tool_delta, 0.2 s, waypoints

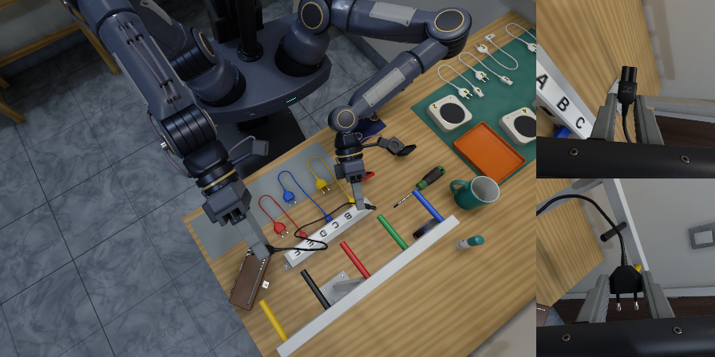R -25 533 77, 51 42 -75, 1 -88 -48, 34. L 219 793 224, 22 47 -86, -14 -85 -50, 18. Base. Camera 938, -2 94 35, 100 3 0

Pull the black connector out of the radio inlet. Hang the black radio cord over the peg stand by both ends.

R500500500500500500466 L500500500500500500482 B500500499
